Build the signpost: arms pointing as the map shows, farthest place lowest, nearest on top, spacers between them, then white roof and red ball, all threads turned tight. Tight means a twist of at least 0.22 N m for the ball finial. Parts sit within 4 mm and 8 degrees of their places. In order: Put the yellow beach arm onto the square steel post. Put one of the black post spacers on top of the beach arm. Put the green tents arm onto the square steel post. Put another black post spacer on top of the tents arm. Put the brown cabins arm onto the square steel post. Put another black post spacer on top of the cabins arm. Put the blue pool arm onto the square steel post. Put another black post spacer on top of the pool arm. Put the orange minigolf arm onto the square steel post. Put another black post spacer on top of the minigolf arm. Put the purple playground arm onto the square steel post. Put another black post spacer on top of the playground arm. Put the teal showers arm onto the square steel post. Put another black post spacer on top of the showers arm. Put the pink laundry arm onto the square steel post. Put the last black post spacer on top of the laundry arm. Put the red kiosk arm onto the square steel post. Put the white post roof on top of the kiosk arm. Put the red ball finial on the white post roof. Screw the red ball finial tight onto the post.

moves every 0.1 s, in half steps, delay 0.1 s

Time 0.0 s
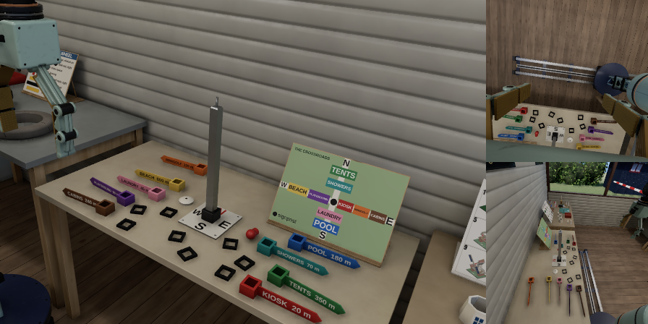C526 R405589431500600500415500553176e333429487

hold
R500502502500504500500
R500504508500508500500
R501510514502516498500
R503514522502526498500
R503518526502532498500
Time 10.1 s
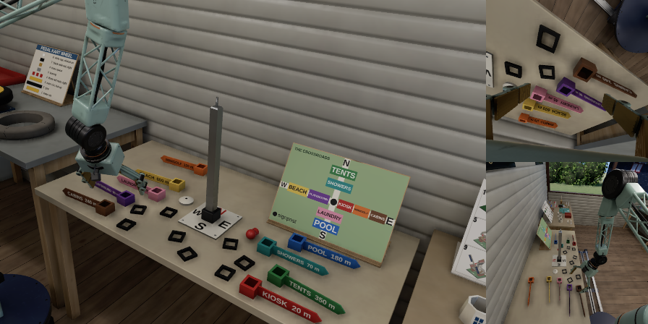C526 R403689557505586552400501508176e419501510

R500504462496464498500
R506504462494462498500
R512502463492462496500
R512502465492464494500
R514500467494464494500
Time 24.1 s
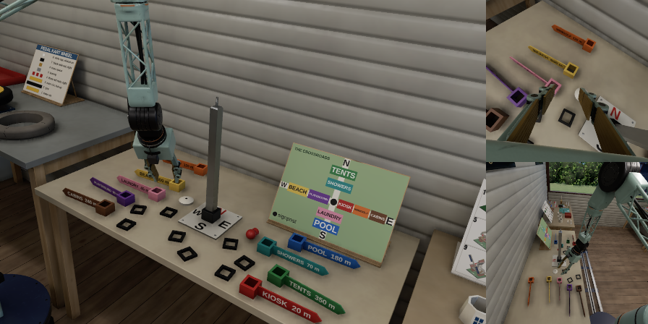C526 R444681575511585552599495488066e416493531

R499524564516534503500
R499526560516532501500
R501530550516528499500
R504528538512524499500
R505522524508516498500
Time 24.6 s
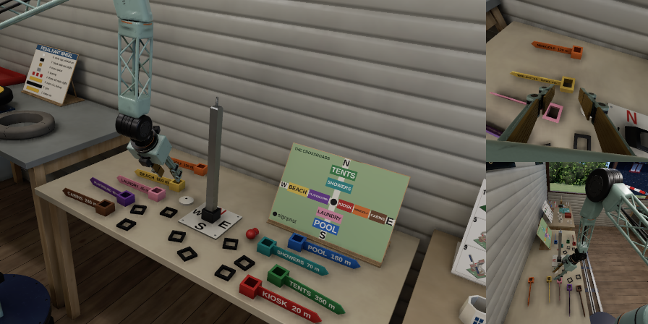C526 R444688590524578557592500461066e422504541

R501518514506510498500
hold
hold
R500500500500500498500
hold
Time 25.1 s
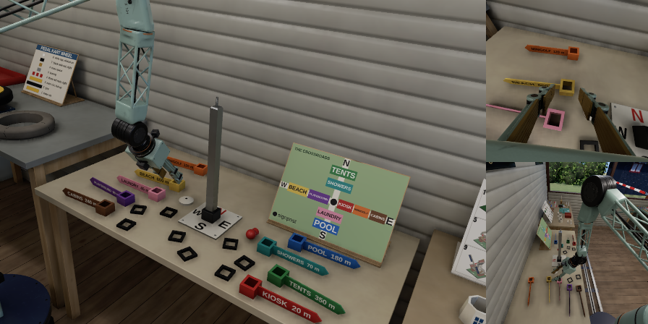C526 R444690591528577558590500456066e424507543

hold
R504514504500498500500
R506530508
R507546514500498500500
R507548514500498500500
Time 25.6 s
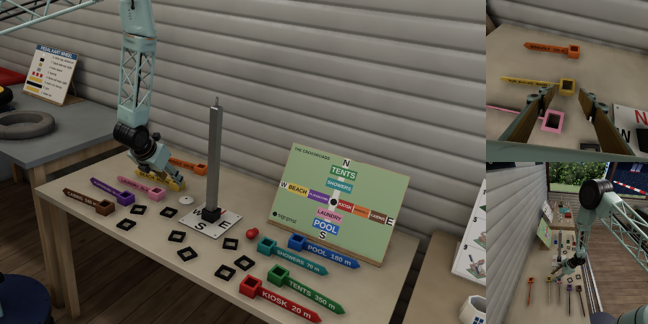C526 R445696593527577558591500458066e426513544

R507542512500498500500
R504528508
R502512504
hold
hold
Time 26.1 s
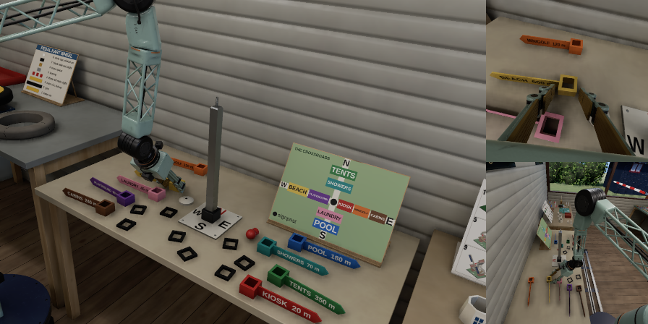C526 R446703595527577559591500459066e429520546

R500498500500500500468
R500500500
hold
hold
hold
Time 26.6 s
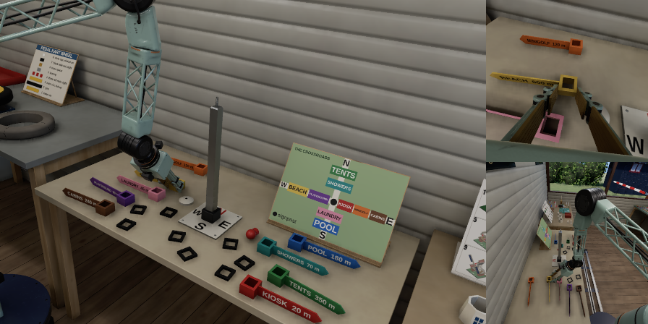C526 R446703595527577559591500459047e428520546

hold
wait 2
R500486498
R500466494
R501436488
R505412482500502500500
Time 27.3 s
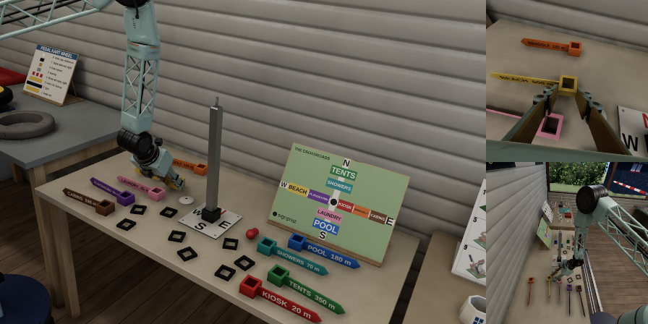C526 R447696594527577558591500458047e426513545

R509398478
R515392477
R517394475502502502500
R517392473
R519394473
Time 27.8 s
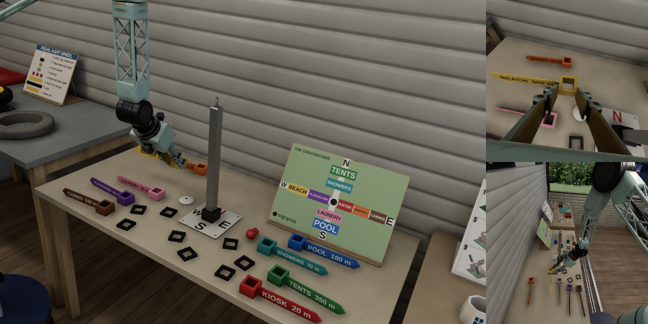C526 R450667587528577557590500456047e412485538

R521394473502502498500
R521394475
R519394475502502500500
R519394473500502500500
R521394473502502500500
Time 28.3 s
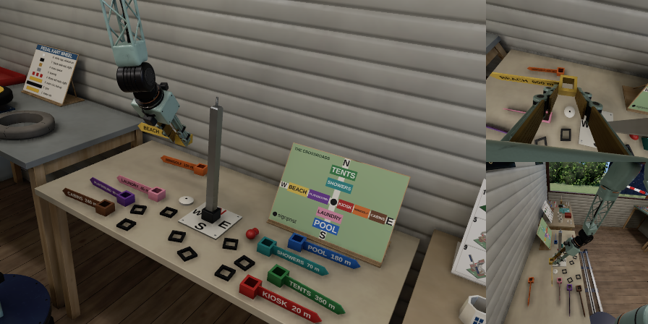C526 R455639580528577557589500455047e393462532

R521394475502502498500
R521394473502502498500
R521394473
R521396471502502500500
R526398469502504500500
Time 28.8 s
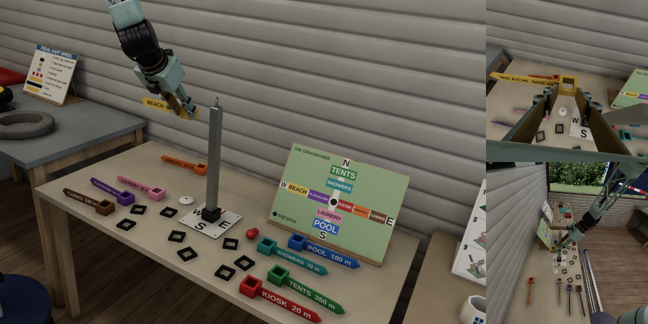C526 R461610573529577556588500453047e374445528

R526398467
R530398461502504498500
R534404458
R540414452502504498500
R547422442502504498500
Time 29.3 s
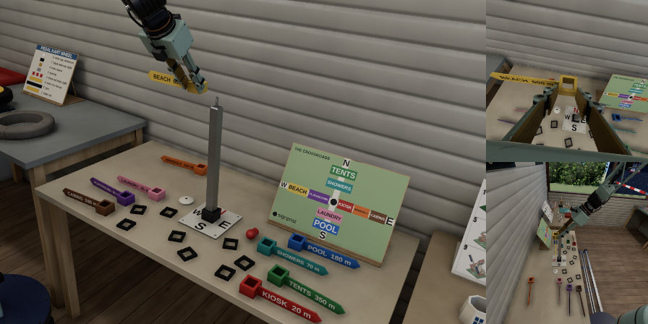C526 R468586563530578555587501451047e362436524

R557444433502504498500
R562468427502506496500
R557500437
R541522450502506496500
R525528471
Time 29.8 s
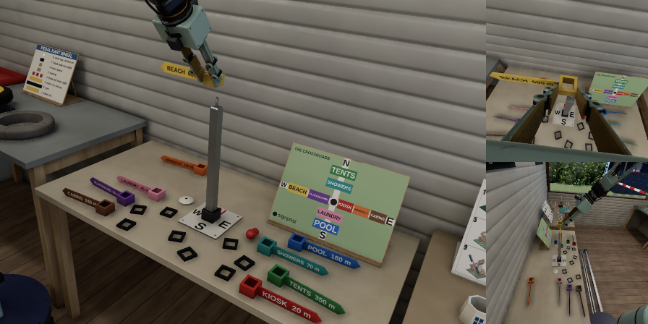C526 R483579544533577555585501448047e365440515

R509524488
hold
R498504500
R498500500
hold
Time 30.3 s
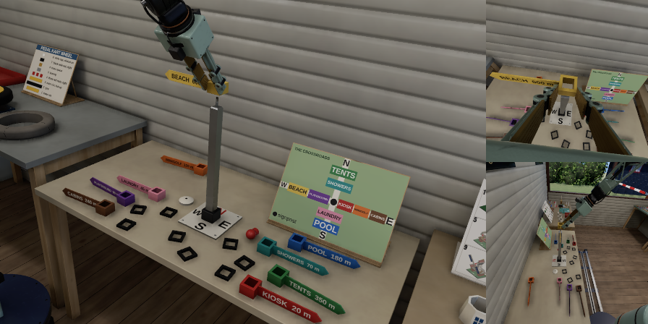C526 R485582543534577554585500447047e367441514

R500500502
R500514502
R500530502
R500546500
R498552500
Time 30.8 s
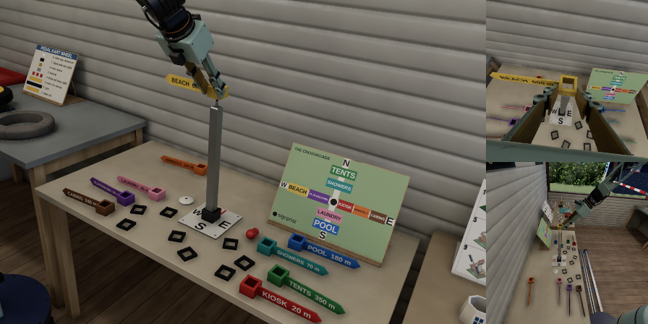C526 R484588543534577555585500447047e370443514

R500546500
R498540500
R498546500
R502564502
R500580500
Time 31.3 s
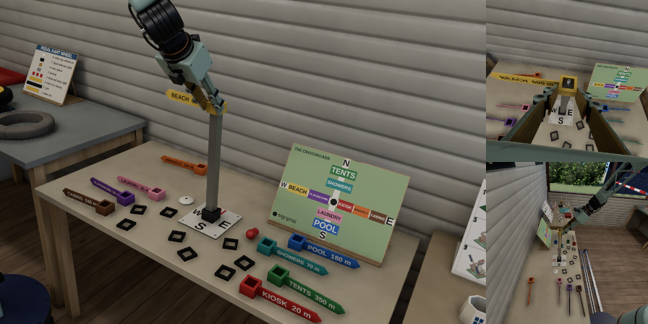C526 R484602543534577554585500447047e378449512

R500592500
R500600500
R500600500
R500598500
R500598500
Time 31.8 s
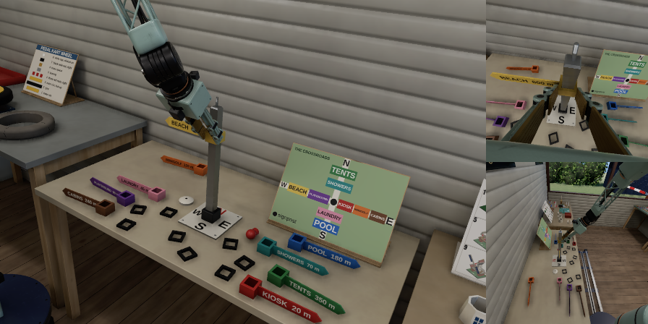C526 R485629543534576555585500447047e394465509

R500598500
R500598500
R498598500
R498596500
R500596500
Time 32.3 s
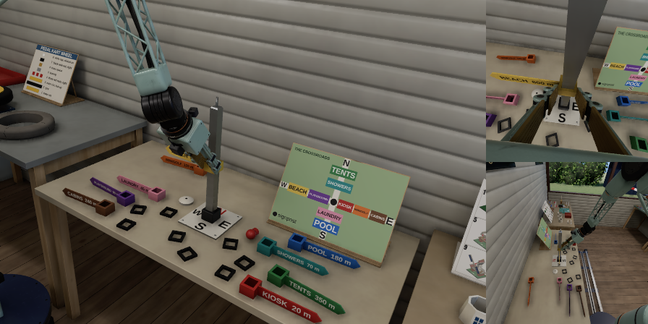C526 R484656543534576555585500447047e408484506

R500598498
R500600500
R498596500
R498586500
R500572498
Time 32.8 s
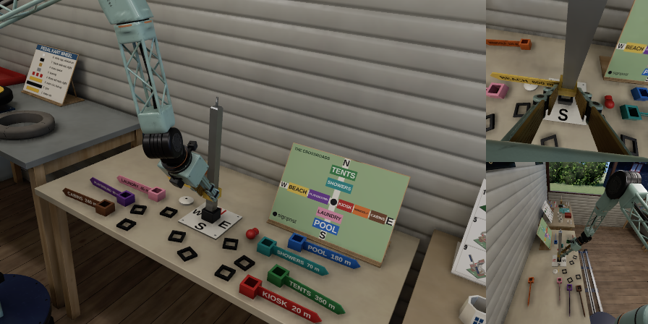C526 R484683543534576555585501447047e421505504

R500550498
R498530500
R500510500
hold
hold
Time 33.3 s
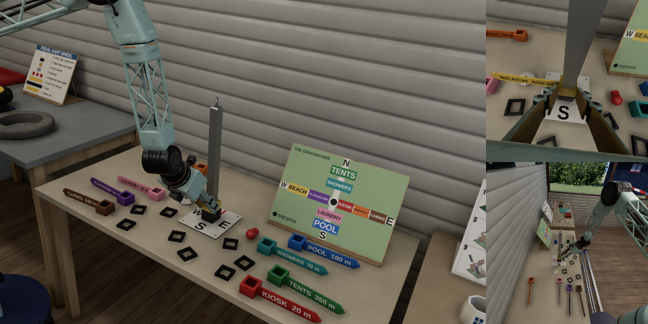C526 R485690543534576555585500447047e423512503

R500502500500500500518
hold
hold
hold
hold
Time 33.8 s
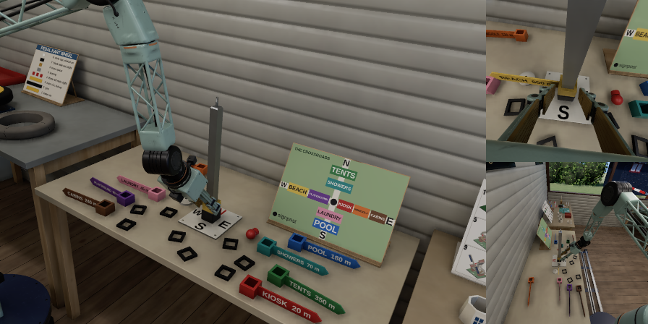C526 R485691543534576555585500447066e424513503

hold
R498494496
R495484486
R498472464500502500500
R509466436500504500500
R524468415500506502500
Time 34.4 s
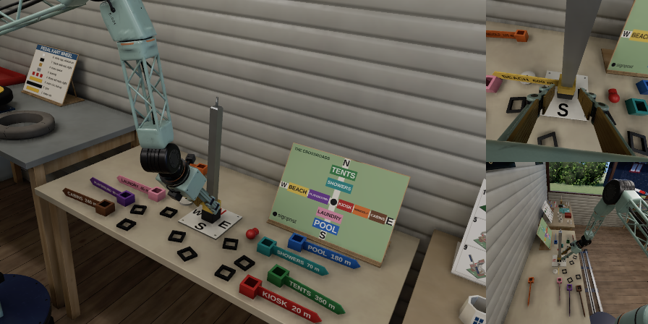C526 R484686538535576554584500446066e421508498

R537476406500508502500
R547484402500510502500
R553494405500512500500
R559502409500512498500
R563512411498510498500
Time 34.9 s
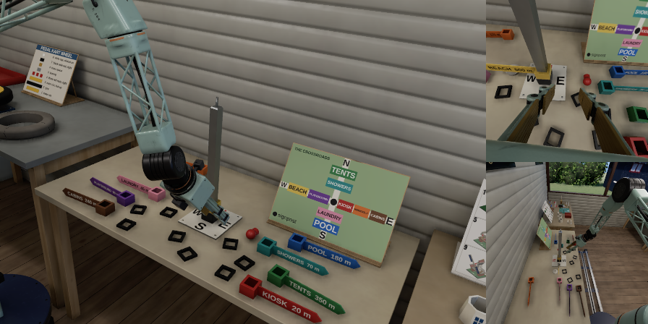C526 R496682512538577552579502439066e417510483

R566518413498508498500
R566526419498508498500
R562536431498508496500
R552542453
R539540474498506496500
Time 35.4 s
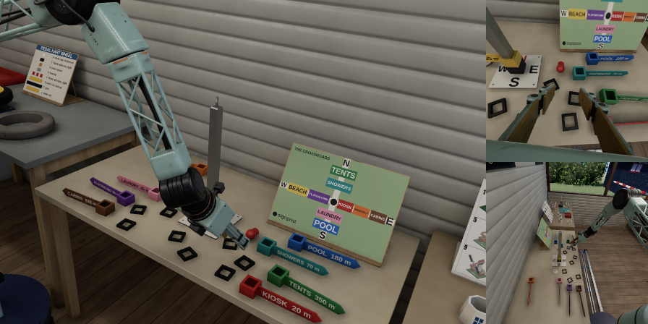C526 R512688491540577550576502435066e419526473

R524532491
R510520501
hold
hold
hold
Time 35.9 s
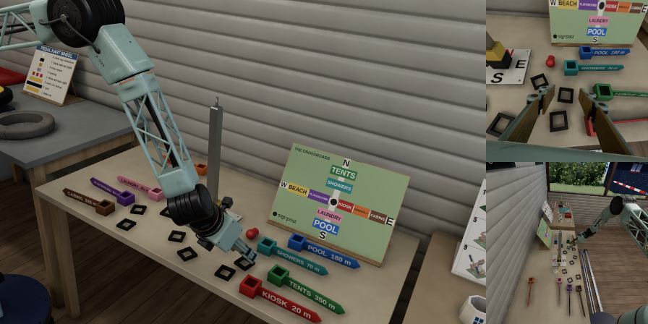C526 R516694489542576549575501434066e421531472

hold
R504510504
R506522508
R507536512
R507540512
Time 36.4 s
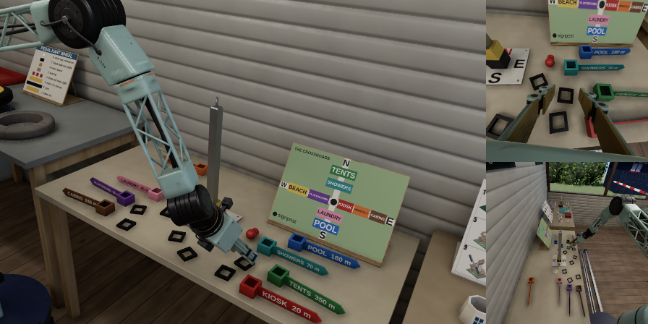C526 R517698490542577548575501434066e422535473

R508532508
R508520506
R504510502
hold
hold
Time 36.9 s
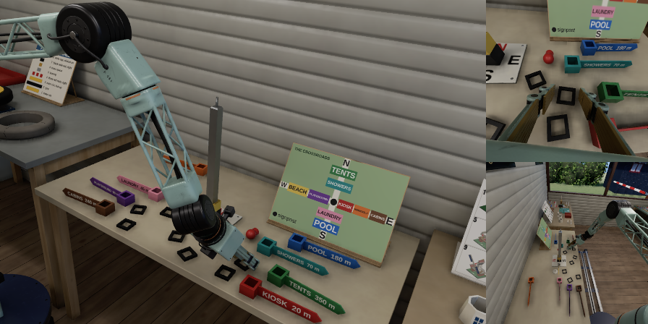C526 R519704492542576549575501434066e424540474

R500498500498500500468
hold
hold
hold
hold
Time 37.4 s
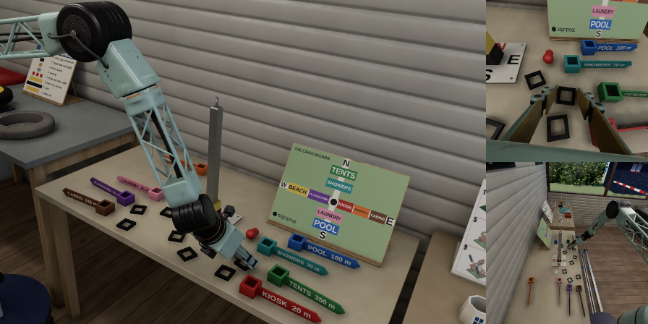C526 R519704492542577548575500434047e424539474

hold
hold
hold
R498486500
R494466500
R490436503
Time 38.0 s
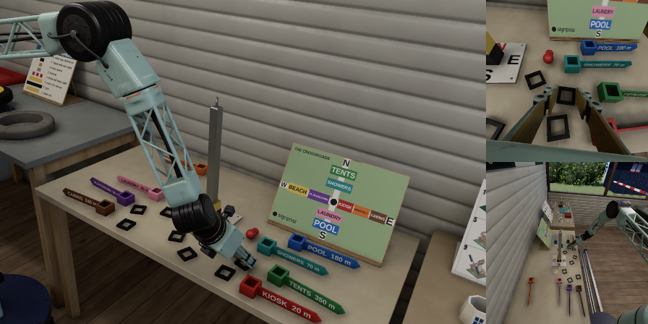C526 R519702492543577548575500433046e423536474

R487414511500498500500
R485398519500496502500
R485394523
R485392525502494502500
R483394527502494502500
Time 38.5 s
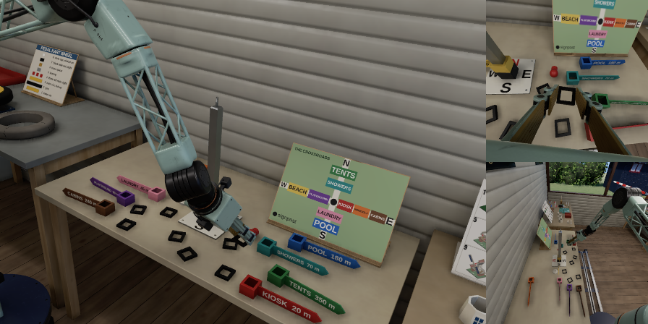C526 R515677496543577547575498434046e416511479

R482394529502494502500
R484394529
R485392529502496502500
R484394531502494502500
R484392531
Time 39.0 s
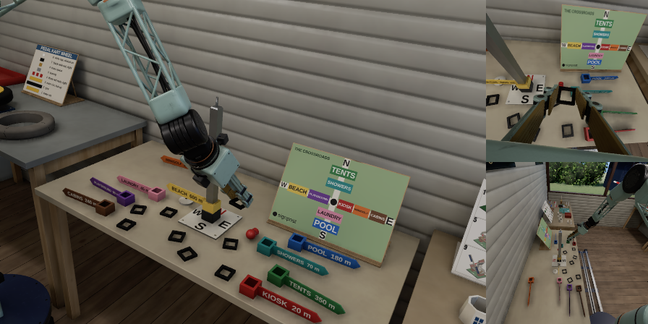C526 R511651502542577548576498435046e408492485

R483394529500494502500
R482394529
R484394531502496502500
R484394533502494502500
R484394533
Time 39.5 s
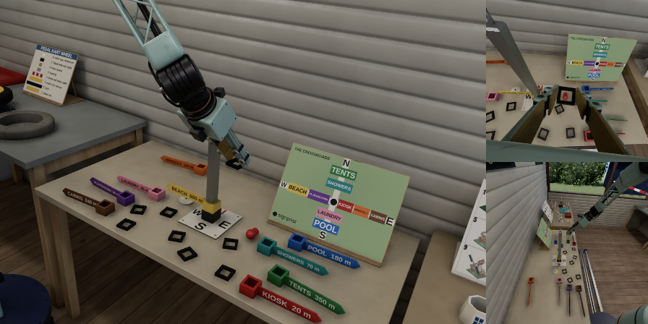C526 R506620511541577549578498438046e393467495

R482394535502494500500
R480396539
R480400545502494502500
R477406553502494502500
R471414561502494502500
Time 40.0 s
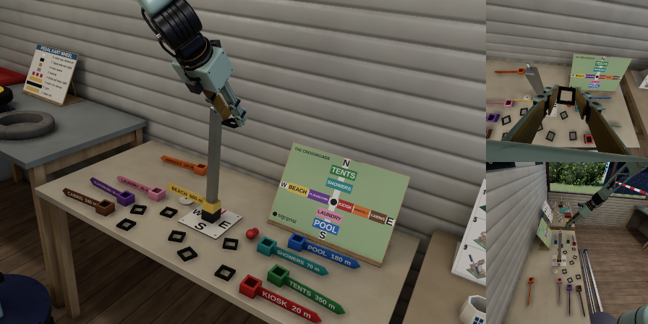C526 R500592522539577550581498441046e378451505

R466424570504494500500
R464446582504492500500
R461470588502492502500
R466500578502492502500
R473522559504494502500
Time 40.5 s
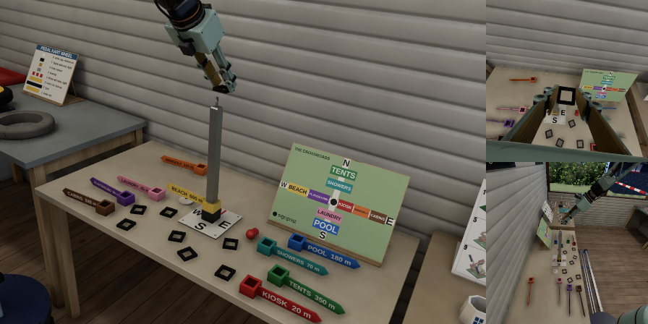C526 R491577543536577552583498445046e367441516

R486532531
R495528512
R500514502
R500506500500498500500
hold
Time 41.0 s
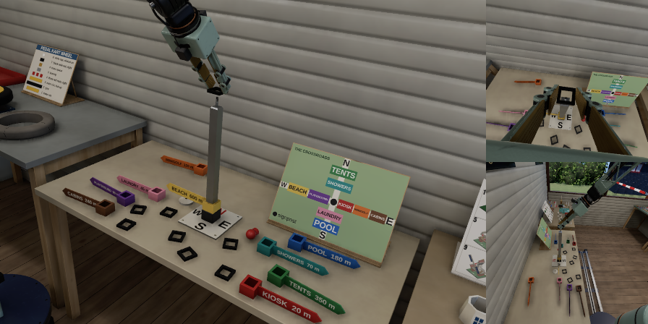C526 R488583549534576555585500447046e370443517

hold
R502514500
R502530498
R502546498
R500552498
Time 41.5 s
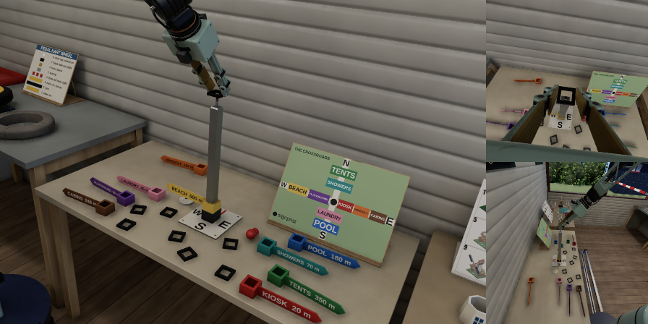C526 R488588549534577555585500447046e373445516

R498548500
R498540500
R498542500
R502558500
R502576502
